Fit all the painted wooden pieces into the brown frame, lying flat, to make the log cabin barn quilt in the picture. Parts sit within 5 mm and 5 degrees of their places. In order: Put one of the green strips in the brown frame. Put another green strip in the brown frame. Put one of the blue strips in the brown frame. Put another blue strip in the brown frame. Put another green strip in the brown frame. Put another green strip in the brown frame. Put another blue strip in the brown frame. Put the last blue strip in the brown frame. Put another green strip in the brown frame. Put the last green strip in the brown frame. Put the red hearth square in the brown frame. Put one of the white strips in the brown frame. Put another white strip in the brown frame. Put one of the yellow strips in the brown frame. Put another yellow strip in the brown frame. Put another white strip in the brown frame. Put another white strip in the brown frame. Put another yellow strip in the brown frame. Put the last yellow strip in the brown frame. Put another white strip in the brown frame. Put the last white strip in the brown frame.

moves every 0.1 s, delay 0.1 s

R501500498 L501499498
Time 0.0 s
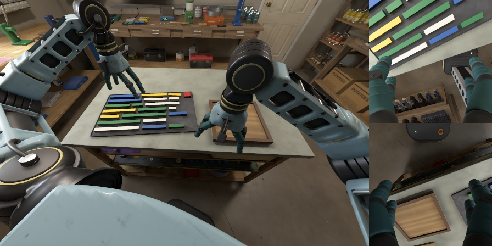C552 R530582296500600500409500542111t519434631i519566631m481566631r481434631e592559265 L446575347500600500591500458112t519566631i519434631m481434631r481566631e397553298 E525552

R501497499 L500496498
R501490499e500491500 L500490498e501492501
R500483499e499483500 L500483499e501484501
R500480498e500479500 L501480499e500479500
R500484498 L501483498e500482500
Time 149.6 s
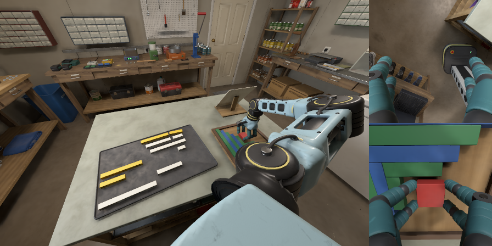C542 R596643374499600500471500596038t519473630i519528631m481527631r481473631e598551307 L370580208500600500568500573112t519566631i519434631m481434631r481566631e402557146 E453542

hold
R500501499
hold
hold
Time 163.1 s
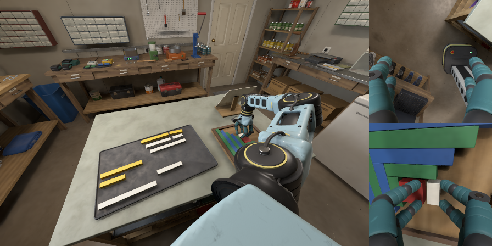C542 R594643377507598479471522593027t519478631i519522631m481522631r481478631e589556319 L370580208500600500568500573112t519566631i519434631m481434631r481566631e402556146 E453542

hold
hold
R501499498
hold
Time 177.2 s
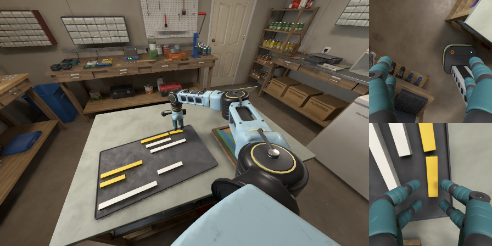C542 R492638388500600500474500597028t519478631i519522631m481522631r481478631e549564339 L371580208500600500568500573112t519566631i519434631m481434631r481566631e403556146 E453542

R498513500501498500500
hold
R501501500
hold
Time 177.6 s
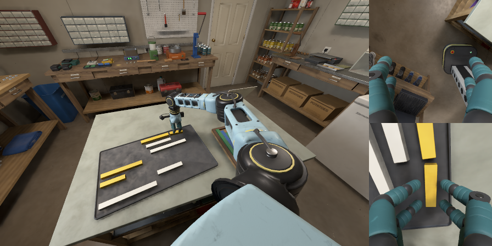C542 R490643388500600500471500596028t519478631i519522631m481522631r481478631e545567339 L371580208500600500568500573112t519566631i519434631m481434631r481566631e403556146 E453542

hold
R501506500
R501512500
R501517500500501500500
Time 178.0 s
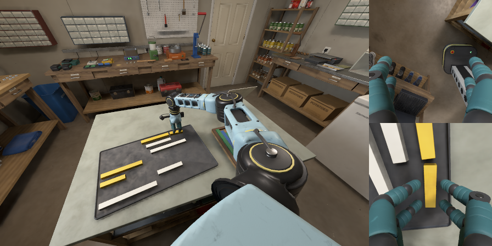C542 R490644389500600500471500596028t519478631i519522631m481522631r481478631e545567339 L371580208500600500568500573112t519566631i519434631m481434631r481566631e403556146 E453542

R501517499
R501513499
R501507499500500501500
hold
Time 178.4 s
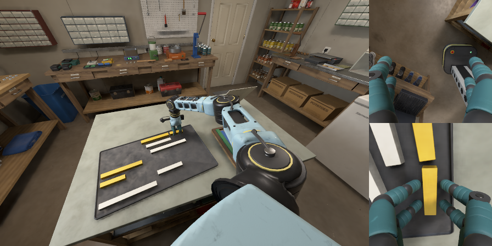C542 R490649389500600500472500596028t519478631i519522631m481522631r481478631e543569339 L371580208500600500568500573112t519566631i519434631m481434631r481566631e403556146 E453542

hold
hold
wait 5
Rt500504500i500496500m500495500r500505500
R501499500
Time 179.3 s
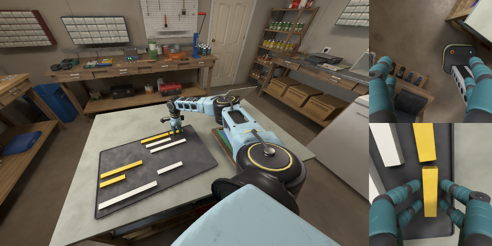C542 R490649389500600500472500596028t519478631i519522631m481522631r481478631e543570339 L371580208500600500568500573112t519566631i519434631m481434631r481566631e403556146 E453542

Rt500504500i500496500r500505500
Rt500504500i500496500m500496500r500504500
R501499499t500502500i500498500m500499500r500501500
Rt500504499i500493498m500492498r500508498
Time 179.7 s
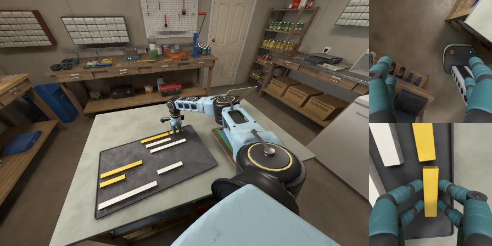C542 R490649389499600500472500596019t519483631i519518631m481518631r481482631e543570339 L371580208500600500568500573112t519566631i519434631m481434631r481566631e403556146 E453542

Rt500508497i500486495m500485494r500515494
Rt500512495i500481492m500480491r500520491
R501492499
R501479499
R507466499m500482492
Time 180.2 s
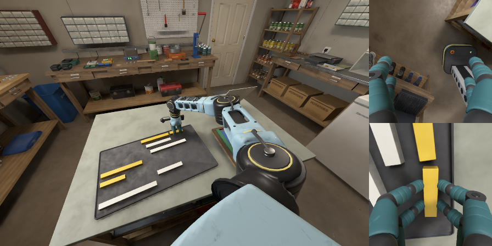C542 R490648389499600500472500596016t519484630i519517631m481516631r481484631e543569339 L371580208500600500568500573112t519566631i519434631m481434631r481566631e403556146 E453542

R518459499
R535464499e533481499
R552476499
R565488499
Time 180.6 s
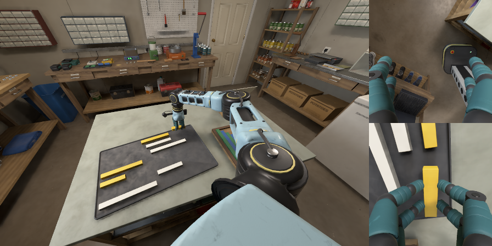C542 R496637389499600501472499596016t519484630i519517631m481516631r481484631e550565339 L371580208500600500568500573112t519566631i519434631m481434631r481566631e403556146 E453542

R572496498
R574499498
R575500498
R575500498
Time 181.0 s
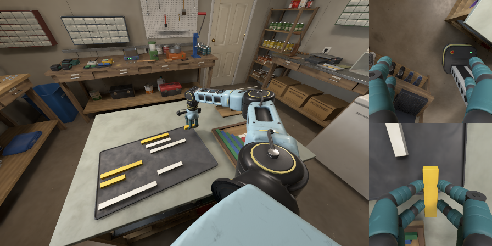C542 R517636388499600501472499596016t519484630i519517631m481516631r481484631e566561334 L371580208500600500568500573112t519566631i519434631m481434631r481566631e403556146 E453542

R575499499
R575499499
R574499498
R574499498
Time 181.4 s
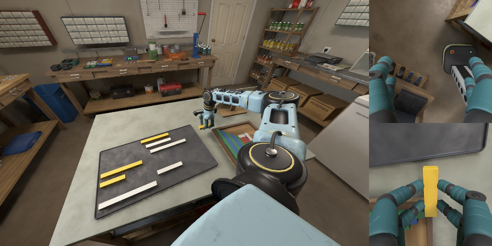C542 R540636388499600500472499596016t519484630i519517631m481516631r481484631e580559327 L371580208500600500568500573112t519566631i519434631m481434631r481566631e403556146 E453542

R574500498
R574499498
R575500498e519496482
R574500498e516498484
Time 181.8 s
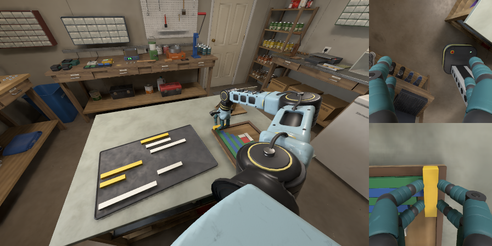C542 R563636388499600500472500596016t519484630i519517631m481516631r481484631e588556320 L370580208500600500568500573112t519566631i519434631m481434631r481566631e403556146 E453542

R574500498e512499487
R565507498e507501494
R551519498
R532527499
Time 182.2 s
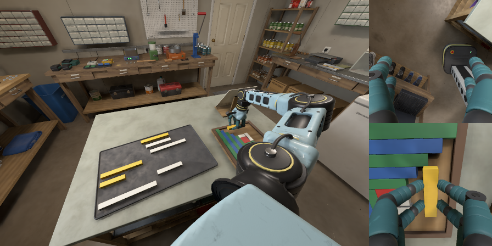C542 R585637388499600500472500596016t519484630i519517631m481516631r481484631e592556316 L370580208500600500568500573112t519566631i519434631m481434631r481566631e402557146 E453542

R516528499
R507521499
R502512499
hold
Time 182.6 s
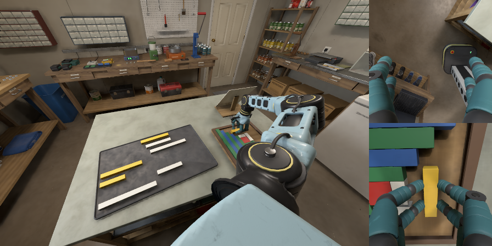C542 R591645387499600500472500596016t519484630i519517631m481516631r481484631e590557318 L370580208500600500568500573112t519566631i519434631m481434631r481566631e402557146 E453542

R500501499
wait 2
Rt500508497i500487494m500486494r500514494
Rt500503499i500495498m500495498r500505498
Rt500499500i500501500m500501500r500499500
Rt500497500i500503500m500503500r500497500
Rt500497500i500503500m500503500r500497500
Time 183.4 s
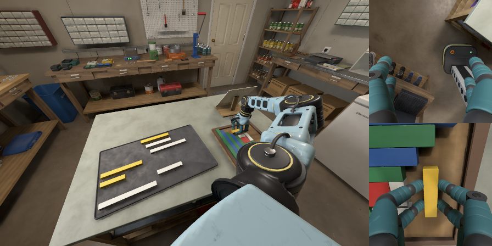C542 R591646388500600500472500596018t519483630i519518630m481518631r481483631e590558319 L370580208500600500568500573112t519566631i519434631m481434631r481566631e402557146 E453542

hold
Rm500502500r500498500
Rt500498500i500501500r500498500
R500498499498499499500r500498500
R500494500488499496500i500501500m500501500
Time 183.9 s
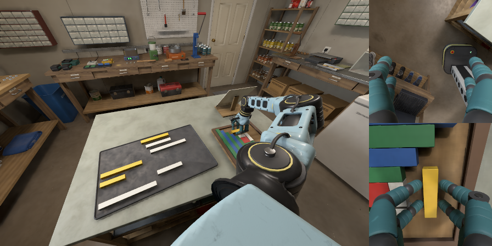C542 R591646388499600500472500596024t519480630i519520630m481521631r481480631e590558318 L370580208500600500568500573112t519566631i519434631m481434631r481566631e402556146 E453542

R500490501478500493500
R500490497479500493500
R500493490
R502497482494500498500
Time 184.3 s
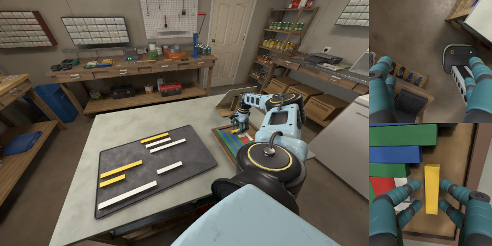C542 R591644388504599484471517594026t519479630i519521630m481522631r481478631e581561326 L370580208500600500568500573112t519566631i519434631m481434631r481566631e402557146 E453542

R504498476
R503498478
R500498484
R498499491
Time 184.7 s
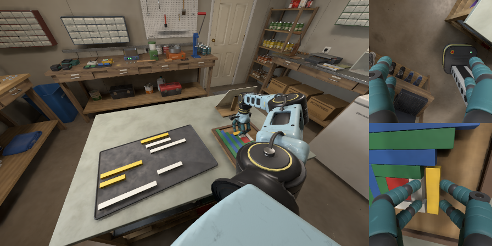C542 R592643382506598479472522593026t519479630i519521630m481522631r481478631e585559323 L370580208500600500568500573112t519566631i519434631m481434631r481566631e402556146 E453542

hold
hold
Ri500500501
Rt500499501
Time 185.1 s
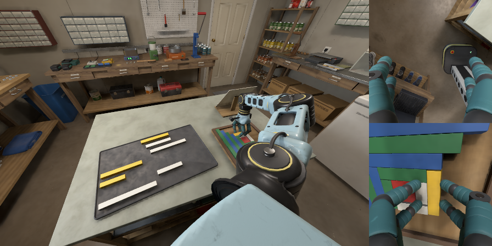C542 R591643380506598479472522593027t519479630i519522631m481522631r481478631e587558321 L370580208500600500568500573112t519566631i519434631m481434631r481566631e402556146 E453542

hold
R500498499m500499500
R500492500
R500485501
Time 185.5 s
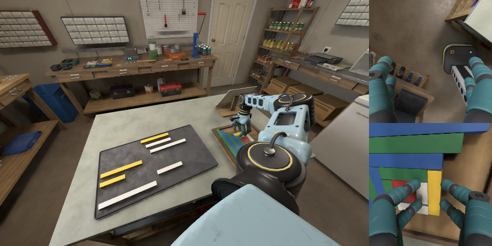C542 R591643380506598479472522593029t519478631i519523632m481523631r481478631e587558321 L370580208500600500568500573112t519566631i519434631m481434631r481566631e402556146 E453542

R500479501
R500478501
R500483500
hold
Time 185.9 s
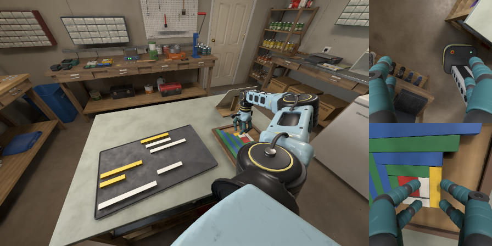C542 R591637380506598479472522593028t519478631i519522632m481522631r481478631e588557320 L370580208500600500568500573112t519566631i519434631m481434631r481566631e402556146 E453542

hold
hold
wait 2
B501500506
B501501516
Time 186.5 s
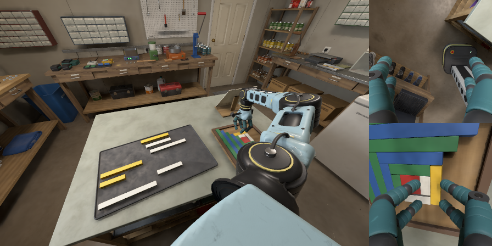C542 R591636380506597479472522593028t519478631i519522632m481522631r481478631e589557320 L370580208500600500568500573112t519566631i519434631m481434631r481566631e402557146 E453542

B502502528
B504503539
B505504550
B505504560
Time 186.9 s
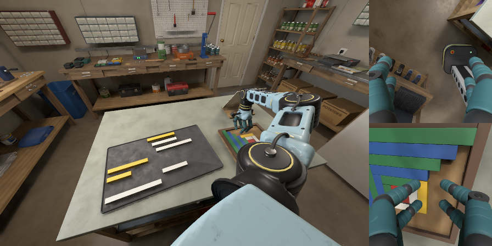C542 R591636380506597479472522593028t519478631i519522632m481522631r481478631e588557320 L370580208500600500568500573112t519566631i519434631m481434631r481566631e402557146 E453542

B506505567
B507505574
B507506578
B507506582
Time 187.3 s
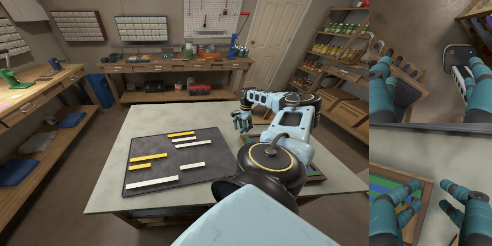C542 R591636380506597479472522593028t519478631i519522632m481522631r481478631e588557320 L370580208500600500568500573112t519566631i519434631m481434631r481566631e402556146 E453542

B507506583
B507506583
B507506580
B507505575
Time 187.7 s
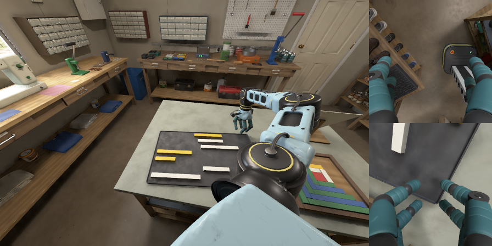C542 R591636380506597478472522593028t519478631i519522632m481522631r481478631e589557319 L370580208500600500568500573112t519566631i519434631m481434631r481566631e403556146 E453542

B506505569
B506505562
B505504554
B504503544
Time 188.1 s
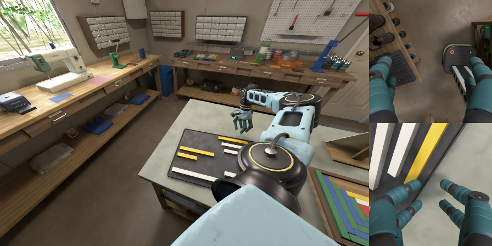C542 R591636380506597478472522593028t519478631i519522632m481522631r481478631e589557319 L370580208500600500568500573112t519566631i519434631m481434631r481566631e402556146 E453542

B503502532
B502501520
hold
hold
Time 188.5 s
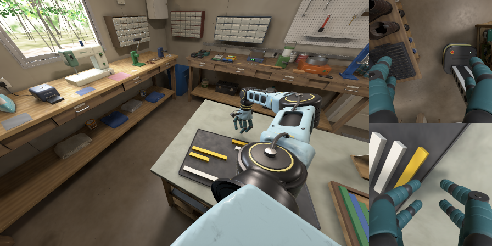C542 R591635380506597479472522593028t519478631i519522632m481522631r481478631e589557320 L371580208500600500568500573112t519566631i519434631m481434631r481566631e403556146 E453542

hold
R488499492501504500500 B500500501
R474499484503507499500
R458499473505512499500
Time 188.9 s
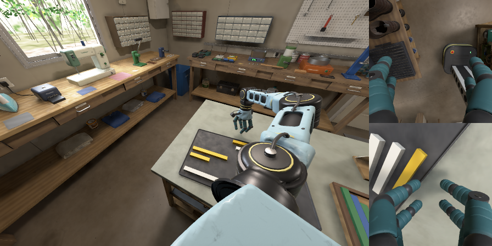C542 R591636380506598479472522594028t519478631i519522632m481522631r481478631e589557319 L370580208500600500568500573112t519566631i519434631m481434631r481566631e402556146 E453542

R448498466506515498500
R441498462507518499500
R437498460507519500500
R436499460506520500500e511496484
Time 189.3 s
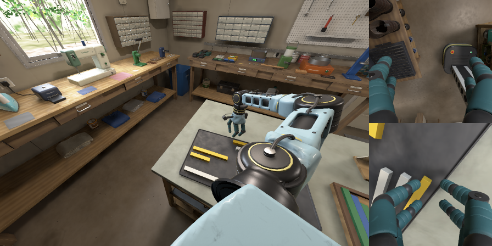C542 R576636372506599484486517598028t519478631i519522632m481522631r481478631e595554312 L370580208500600500568500573112t519566631i519434631m481434631r481566631e402557146 E453542

R435499459506520501500
R435499459506520501500
R435499459506519501500
R436499459506519502500
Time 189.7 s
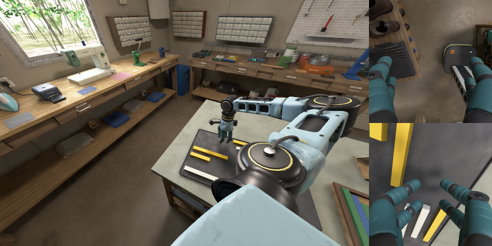C542 R556635360504599491507509599028t519478631i519522632m481522631r481478631e597552308 L370580208500600500568500573112t519566631i519434631m481434631r481566631e402557147 E453542

R436500460506519502500
R438502461505519502500
R442507463505518502500
R458516472503513502500
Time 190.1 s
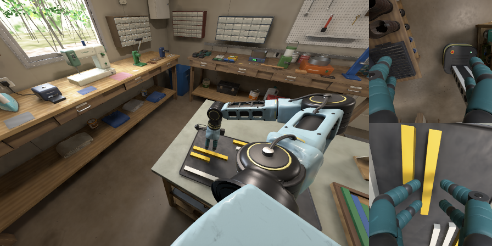C542 R536635348502600497527502596028t519478631i519522632m481522631r481478631e596553311 L370580208500600500568500573112t519566631i519434631m481434631r481566631e402557147 E453542

R474523483502508502500
R489521492
hold
hold
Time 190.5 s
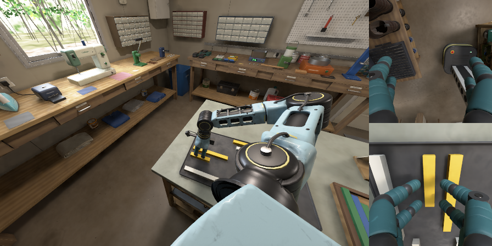C542 R526641341501600500538500592028t519478631i519522632m481522631r481478631e591555317 L370580208500600500568500573112t519566631i519434631m481434631r481566631e403556146 E453542

hold
R501500499
R501500499
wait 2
R500506500
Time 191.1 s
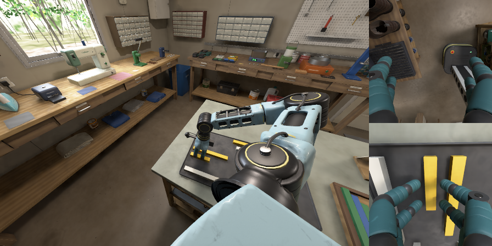C542 R525642341500600500539500592028t519478631i519522632m481522631r481478631e591555318 L370580208500600500568500573112t519566631i519434631m481434631r481566631e403556146 E453542

R500512500
R500517500
R500517500
R500513499
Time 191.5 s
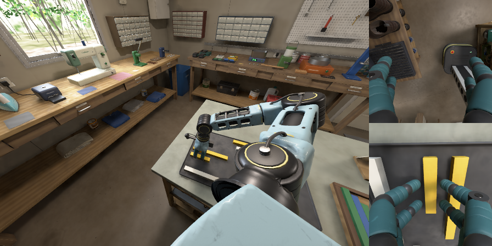C542 R525645341500600500539500592028t519478631i519522632m481522631r481478631e590556319 L370580208500600500568500573112t519566631i519434631m481434631r481566631e402557146 E453542

hold
hold
hold
hold
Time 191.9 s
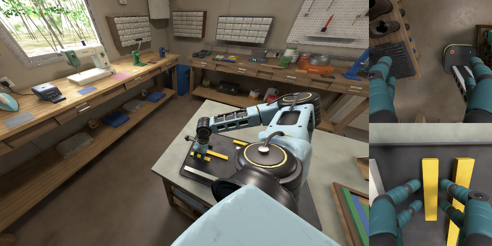C542 R525649341500600500539500592028t519478631i519522632m481522631r481478631e588556320 L370580208500600500568500573112t519566631i519434631m481434631r481566631e403556146 E453542

Rt500506499i500494499m500495500r500504500
hold
Rt500506500i500494500r500504500
Rt500504500i500496500m500496500r500504500
Rt500502499i500496499m500496499r500504499
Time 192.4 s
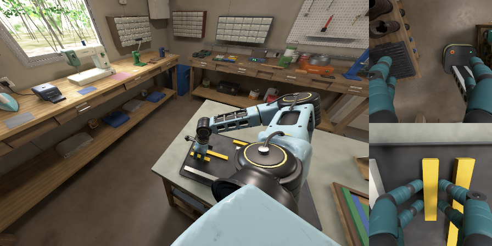C542 R525649341500600500539500592019t519482631i519518631m481518631r481481631e588556320 L370580208500600500568500573112t519566631i519434631m481434631r481566631e402556146 E453542

Rt500506497i500488495m500489496r500511496
R501500500t500511495i500481492m500482492r500517493
Rt500512495i500481491m500481492r500518492
R501492500i500482492m500482493r500517493
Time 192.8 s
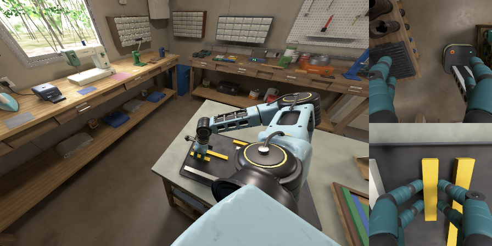C542 R525649341500600500539500592016t519483630i519516631m481516631r481483630e588556320 L370580208500600500568500573112t519566631i519434631m481434631r481566631e402556146 E453542

R501478499m500483493
R501466499
R500460499e512496488
R500466499
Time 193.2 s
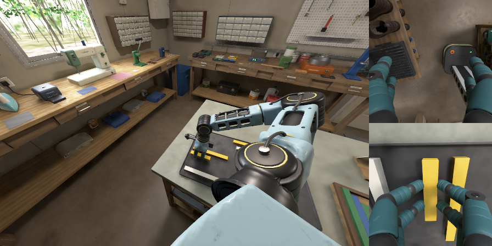C542 R525644341500600500539500592016t519484630i519516631m481516630r481484630e590555318 L370580208500600500568500573112t519566631i519434631m481434631r481566631e403556146 E453542

R500477500
hold
hold
hold
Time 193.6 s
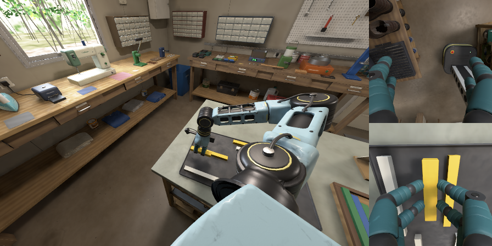C542 R525635341500600500539500592016t519484630i519516631m481516630r481484630e592554316 L370579208500600500568500573112t519566631i519434631m481434631r481566631e402557147 E453542

hold
B499500498
B494497490
B483493475
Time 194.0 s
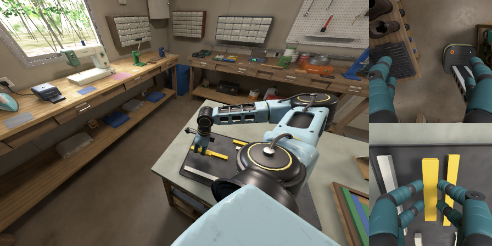C542 R525635341500600500539500592016t519484630i519516631m481516630r481484630e592554316 L371580208500600500568500573112t519566631i519434631m481434631r481566631e403556146 E453542

B471488458
B460485444
B453482435
B451482431
